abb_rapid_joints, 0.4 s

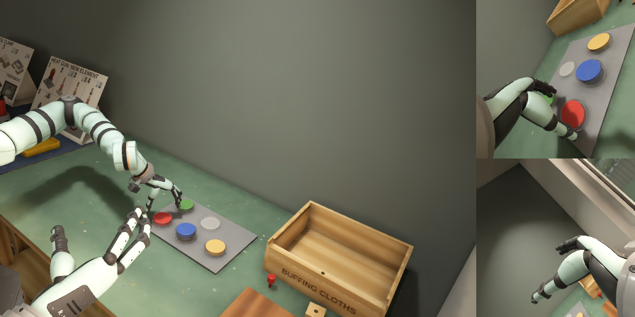R joints 28 63 37 128 -86 44 -114, 438 -257 407, 9 98 15, 96 -12 25, 81, tips 13 -10 103, 18 89 104, 3 90 105. L joints 91 78 -73 120 83 -89 108, 561 241 65, 0 0 -100, -98 -21 0, 80, tips 13 7 104, 18 -85 105, 3 -85 105. Torso joints 133. Base. Camera 481 -625 693, 29 84 -46, 96 -27 10
T_ROB_R: MoveAbsJ [27.6,63.4,36.7,127.8,-86.3,43.8,-114.1], vmax, fine, tool0;
T_ROB_R: g_MoveTo 80.6;
T_ROB_R: Set_thumb [12.6,-10.3,103.3];
T_ROB_R: Set_index [17.8,89.0,104.3];
T_ROB_R: Set_middle [3.4,89.6,105.3];
T_ROB_L: MoveAbsJ [91.2,78.3,-73.2,120.0,82.9,-88.9,108.2], vmax, fine, tool0;
T_ROB_L: g_MoveTo 79.5;
T_ROB_L: Set_thumb [13.1,6.8,104.2];
T_ROB_L: Set_index [17.9,-85.1,105.3];
T_ROB_L: Set_middle [3.5,-85.4,105.0];
Set_torso [132.5];
Set_base [0.0,0.0,0.0];

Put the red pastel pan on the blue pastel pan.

T_ROB_L: MoveAbsJ [90.5,77.9,-73.5,120.0,82.0,-88.6,108.6], vmax, fine, tool0;
T_ROB_L: g_MoveTo 75.3;
T_ROB_L: Set_thumb [13.1,3.8,104.2];
T_ROB_L: Set_index [17.9,-82.1,105.3];
T_ROB_L: Set_middle [3.5,-82.4,105.0];
